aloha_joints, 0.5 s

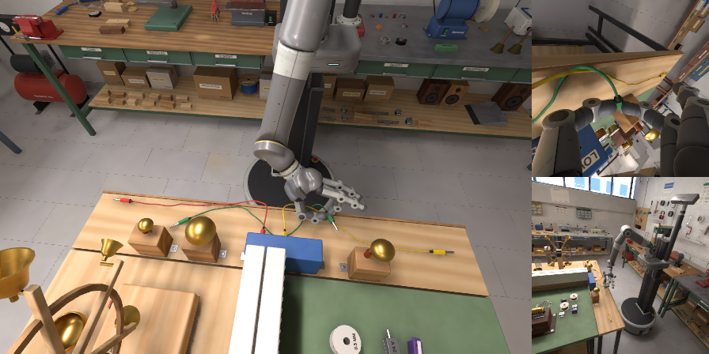R joints 0 57 -12 114 86 66 144, 606 91 60, 38 66 -65, -22 74 63, 6, tips 0 -18 159, 30 95 176, 0 12 160, -30 99 175. Torso joints 909. Base. Camera 999 -61 760, -60 -6 -80, -8 100 -1
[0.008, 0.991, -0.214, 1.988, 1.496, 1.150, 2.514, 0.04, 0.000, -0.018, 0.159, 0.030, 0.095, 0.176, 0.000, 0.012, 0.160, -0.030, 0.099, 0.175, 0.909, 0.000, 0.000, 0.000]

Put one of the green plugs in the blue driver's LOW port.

[0.127, 1.019, -0.200, 2.049, 1.627, 1.262, 2.657, 0.00, 0.000, -0.005, 0.151, 0.030, 0.095, 0.176, 0.000, -0.005, 0.149, -0.030, 0.099, 0.175, 0.909, 0.000, 0.000, 0.000]
